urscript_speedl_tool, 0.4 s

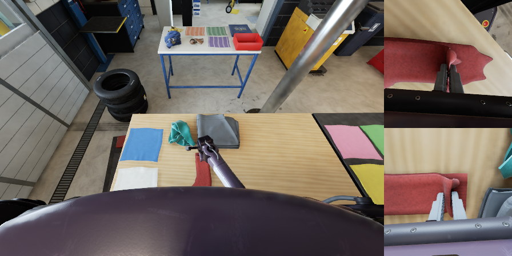R 64 816 289, 0 100 0, -12 0 99, 13. L -38 816 35, 0 100 0, -79 0 -61, 4. Base. Head 0 58. Camera 1639, 0 85 53, 100 0 0

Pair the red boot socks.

speedl(in_tool([0.000, 0.008, 0.001, -0.01, 0.00, 0.00]), a=5) # right
rq_move(210) # right
speedl(in_tool([-0.004, 0.015, 0.000, 0.00, 0.00, 0.01]), a=5) # left
rq_move(188) # left
set_base([0.000, 0.000, 0.000])
set_head([0.00, 0.00])
